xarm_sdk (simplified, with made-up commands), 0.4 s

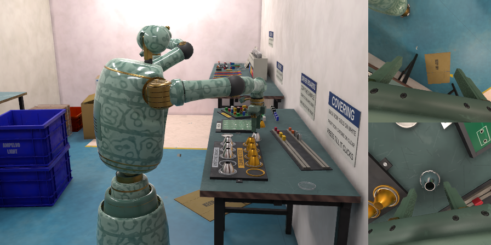R 634 -67 62, 0 -1 -100, 75 66 -1, 57. L 289 544 272, 0 0 -100, 0 100 0, 110. Base. Camera -267 -1584 564, 31 91 -26, 94 -33 -2
right.set_servo_cartesian([634.1, -67.1, 61.8, -179.4, 0.4, 131.7])
right.set_gripper_position(442)
left.set_servo_cartesian([289.3, 543.7, 272.2, -180.0, 0.0, 180.0])
left.set_gripper_position(850)
base.move(0.0, 0.0, 0.0)

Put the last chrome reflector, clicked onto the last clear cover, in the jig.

right.set_servo_cartesian([635.8, -68.5, 40.7, -179.5, 0.5, 131.7])
left.set_servo_cartesian([289.4, 543.7, 272.1, -180.0, 0.0, 180.0])
base.move(0.1, 0.1, 0.0)
